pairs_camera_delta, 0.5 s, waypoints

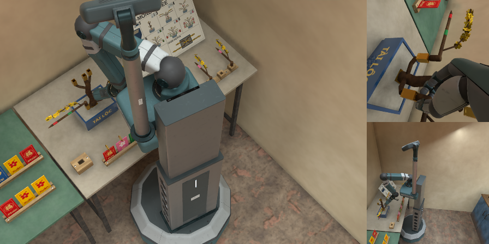R -366 -136 2343, -12 -20 97, -96 25 -7, 7, tips 16 35 125, 21 59 125, 4 55 126. Base. Camera 2172, -1 -48 -88

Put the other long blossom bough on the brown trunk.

position x=+2 y=+3 z=-3 rotation rx=+0.1 ry=+0.0 rz=+0.0 grip=+9 thumb thumb_x=+0 thumb_y=-6 thumb_z=+0 index index_x=+0 index_y=+6 index_z=+0 middle middle_x=+0 middle_y=+6 middle_z=+0 | base forward=+0 left=+0 turn_left=+0.0
